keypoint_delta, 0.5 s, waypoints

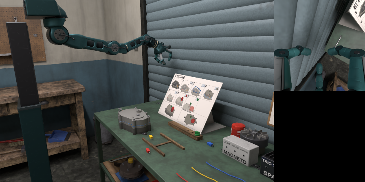R 207 192 1650, 39 90 20, -87 43 -25, 50, tips 0 -33 138, 29 17 138, -29 16 137. Base. Camera 520, -1 24 97, 100 5 0

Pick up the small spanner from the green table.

R500624500504498501497502499t500500500i500500499m500500500 B500500500
